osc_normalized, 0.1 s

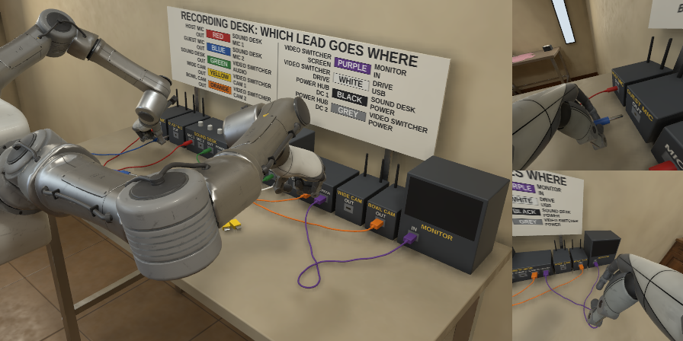R 500 -444 1092, 27 33 -91, 76 -64 0, 10, tips 17 32 122, 18 69 124, 7 47 80, -11 43 71. L 713 326 900, 42 3 -91, 6 -100 -1, 0, tips 18 -40 122, 19 -62 123, 7 -49 68, -11 -47 60. Base. Camera -236 -1012 1609, 65 61 -45, 68 -73 0

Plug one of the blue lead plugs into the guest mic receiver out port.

[0.000, 0.000, 0.000, 0.000, 0.000, 0.000, 0.81, 0.000, 0.000, 0.000, 0.000, 0.000, 0.000, 0.000, 0.000, 0.000, 0.000, 0.000, 0.000, 0.021, 0.000, -0.008, 0.000, 0.000, 0.000, 1.00, 0.000, 0.000, 0.000, 0.000, 0.000, 0.000, 0.000, 0.000, 0.000, 0.000, 0.000, 0.000, 0.000, 0.000, 0.000]
